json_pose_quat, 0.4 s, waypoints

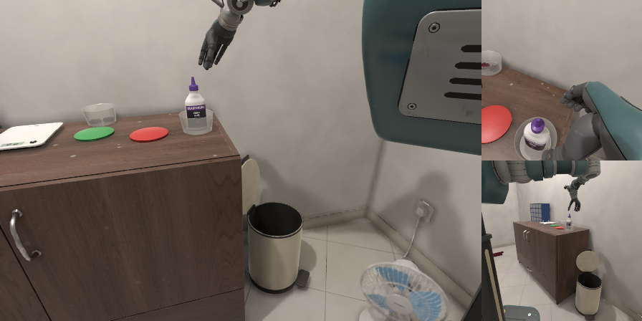R 625 -414 1017, 28 29 -92, 72 -70 0, 80, tips 15 -1 124, 21 94 125, 4 94 125, -12 95 122, -28 96 107. Camera 84 288 1119, 46 -77 -45, -86 -50 -2
{"arm": {"position": [0.625, -0.414, 1.017], "rotation": [0.080, -0.902, -0.381, -0.189], "gripper": 0.080, "thumb": [0.015, -0.001, 0.124], "index": [0.021, 0.094, 0.125], "middle": [0.004, 0.094, 0.125], "ring": [-0.012, 0.095, 0.122], "little": [-0.028, 0.096, 0.107]}}

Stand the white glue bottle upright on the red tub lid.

{"arm": {"position": [0.642, -0.411, 0.991], "rotation": [0.080, -0.902, -0.382, -0.186], "index": [0.021, 0.095, 0.126]}}
